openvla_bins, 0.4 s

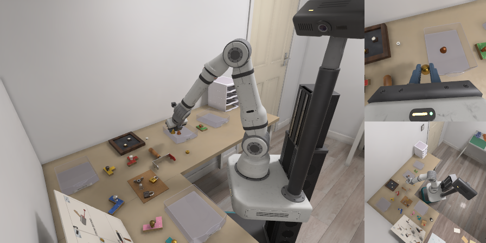R -56 48 1186, -25 46 85, 88 -25 40, 21. Base. Camera 1489, -4 -89 -46

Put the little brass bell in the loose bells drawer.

166 108 173 124 132 129 0 128 128 128
